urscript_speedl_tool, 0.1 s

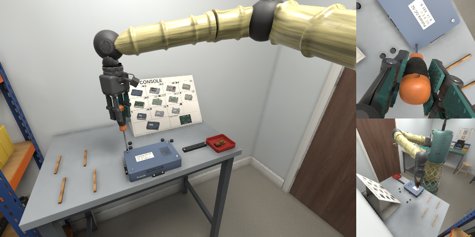R -211 253 548, -1 100 3, -45 2 -89, 30. Base. Camera 472, 0 44 90, 100 -1 0

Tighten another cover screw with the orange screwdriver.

speedl(in_tool([-0.002, -0.004, 0.000, 0.04, 0.02, 1.89]), a=5)
rq_move(206)
set_base([0.000, 0.000, 0.00])
